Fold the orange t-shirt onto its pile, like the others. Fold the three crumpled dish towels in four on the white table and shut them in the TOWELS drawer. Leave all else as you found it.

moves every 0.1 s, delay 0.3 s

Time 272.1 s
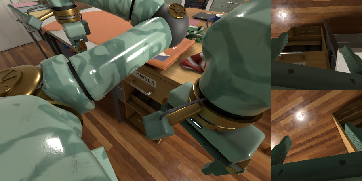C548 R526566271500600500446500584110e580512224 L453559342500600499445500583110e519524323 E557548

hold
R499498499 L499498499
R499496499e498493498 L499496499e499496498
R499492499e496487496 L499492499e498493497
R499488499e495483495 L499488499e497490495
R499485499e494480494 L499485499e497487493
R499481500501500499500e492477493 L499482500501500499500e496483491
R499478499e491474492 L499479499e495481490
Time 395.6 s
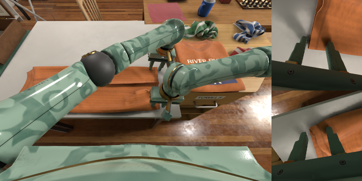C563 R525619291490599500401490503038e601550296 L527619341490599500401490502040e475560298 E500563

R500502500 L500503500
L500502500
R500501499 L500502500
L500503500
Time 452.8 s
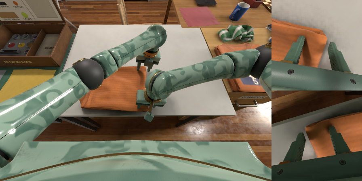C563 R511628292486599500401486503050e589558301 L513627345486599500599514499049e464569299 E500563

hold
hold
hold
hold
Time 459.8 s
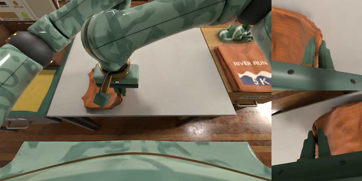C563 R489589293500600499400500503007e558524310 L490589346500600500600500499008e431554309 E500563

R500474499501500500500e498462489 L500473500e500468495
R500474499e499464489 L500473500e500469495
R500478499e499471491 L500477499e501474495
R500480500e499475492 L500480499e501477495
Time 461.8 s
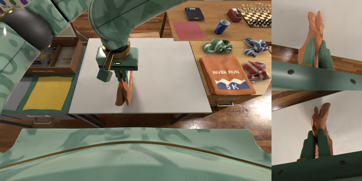C563 R489588307500600500400500503007e556508309 L490588360500600501600500499008e434544315 E500563

R500483500499500500500e498478497 L500483499e503481497
R500488499e498484498 L500488500499500500500e503486497
R500494499e498490498
hold
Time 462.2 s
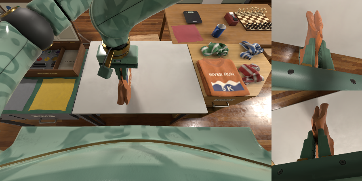C563 R489588310500600500400500503007e556506309 L490588363500600501600500499008e436544315 E500563

hold
hold
hold
L500498499
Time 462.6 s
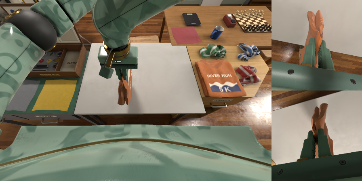C563 R489590310500600499400500503007e555506309 L490591364500600500600500499008e437545315 E500563

hold
hold
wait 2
R504498500501497499500 L498498500501497499500
R507498502501494499500 L497497502502494499500
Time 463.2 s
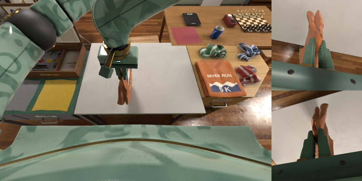C563 R489590310500600499400500503007e555506309 L490590364500600500600500499008e437545315 E500563

R510497503502492500500 L495497503502492500500
R513497504503490500500 L494496503502490500500
R515496505503488499500 L493496503503488499500
R514496505503488499500 L493496502503488499500
R513496505503489499500 L492496501503489499500
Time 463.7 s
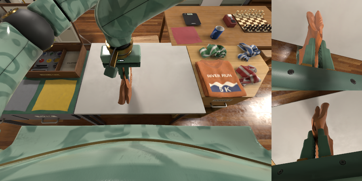C563 R491589311500600501400500496007e558506309 L489589364500600502600499506008e435545315 E500563

R513497506503489499500 L493496501502489499500
R514497507503488499500 L494496500502489499500
R514496507503488499500 L493496500503488499500
R514496507502489498500 L493496500503488499500
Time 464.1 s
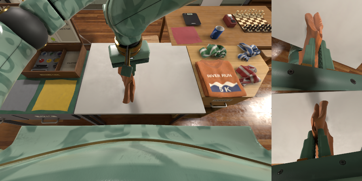C563 R497588314500600505402501479007e564506309 L486588366501600506597498523008e431544315 E500563

R513496508503489498500 L493496500503488499500
R513497509503488499500 L494496500502489499500
R513497509503488499500 L494496499502489499500
R513496509502488498500 L494497499503489499500
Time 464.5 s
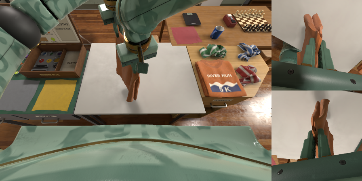C563 R503587317500600509407504463007e570507309 L483587366501600509592495539008e427543315 E500563

R512496509503489498500 L494497498503488498500
R512496509503489498500 L494497498502488498500
R512496510503489498500 L495496497502489498500
R512497511503488498500 L496496497503489499500
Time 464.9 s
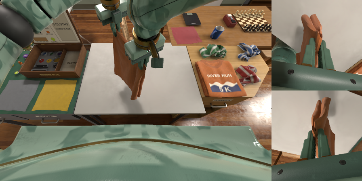C563 R508586321500599512415507448007e576508308 L480586366501599513584492553008e423542314 E500563

R512497511503488498500 L495496497503489498500
R511496511503489498500 L496496496503489498500
R510496511503489497500 L495497496503488498500
R510496512503488497500 L496497496502488498500
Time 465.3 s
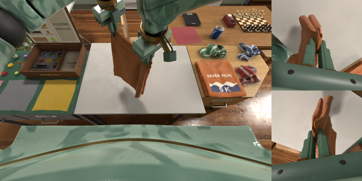C563 R513585325500599516425511435007e582510307 L478584365501599517574488566008e420541313 E500563

R510496512502488497500 L497497495502489497500
R510496512502489498500 L497496495503489497500
R509497512503489498500 L497496495503489498500
R509497513503489497500 L498496495502489498500
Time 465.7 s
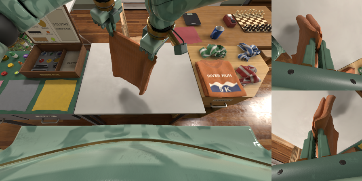C563 R518583330501598520437516424007e586511306 L477583364501598520561484577008e416540313 E500563

R509496513503489497500 L499497494502489497500
R508496513503489497500 L499497494503489497500
R507496514503488497500 L499497494503489497500
R507496514503488497500 L499496494502489497500
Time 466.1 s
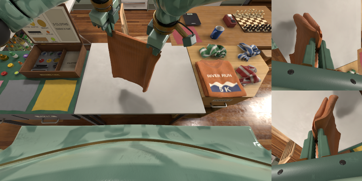C563 R522582336501597523451521415007e590513306 L475582362501597524548479585008e413538312 E500563

R507497514503489497500 L500496494502489497500
R506497514503489496500 L501497494503489496500
R506496514503489496500 L500497494503489496500
R505496514503489497500 L500496493502489496500
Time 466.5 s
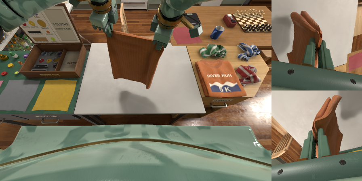C563 R525581341501596527467525409007e592516305 L475581359501596528532474591008e411537311 E500563

R505496514503489497500 L501496493502489496500
R505496514503489496500 L503497493502489497500
R504497513503489496500 L503497493503489497500
R503498511502491497500 L503497494502491497500
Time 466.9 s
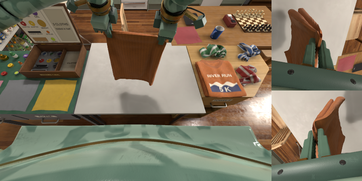C563 R528580348501595530483530406007e594518305 L475580357501595531515469594008e409535310 E500563

R502498507502494498500 L502497496501494498500
R501498504
hold
R500499499500499500500
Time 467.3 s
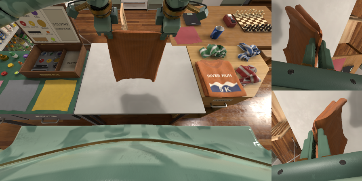C563 R529579353501594533498533406007e594519305 L476579354500594534500466594008e408533310 E500563

hold
hold
hold
hold
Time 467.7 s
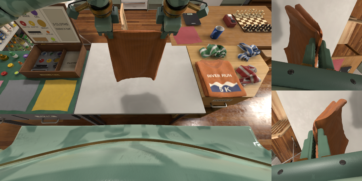C563 R530579354501594534501534406007e594520305 L476578354500594534497466594008e408533310 E500563

hold
hold
B500499500
B500496500
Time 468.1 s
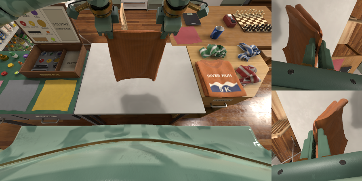C563 R530579354500594534501534406007e594520305 L476578354500594534498466594008e408533310 E500563

B500491500
B500486500
B500481500
B499476500
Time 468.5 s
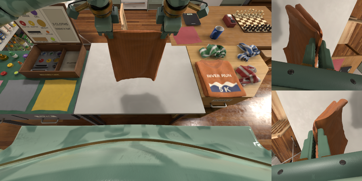C563 R530579354501594534501534406007e594520305 L477578354500594534498466594008e408533310 E500563

B499471500
B499467500
B500463500
B500459500
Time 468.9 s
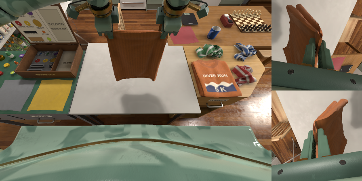C563 R530579354501594534501534406007e593520305 L477578354500594534498466594008e407533310 E500563

B500455501
B499453501
B499450500
B499446500
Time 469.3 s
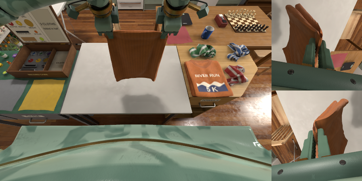C563 R530579354501594534501534406007e592520305 L477578354500594534498466594008e406533310 E500563

B499444500
B499443500
B499441500
B499440500
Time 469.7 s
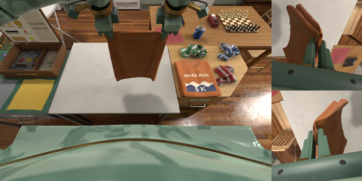C563 R530578354501594534501534406007e592520305 L477578354500594534498466594008e406533310 E500563

B499440500
B499439500
B499439501
B499439501
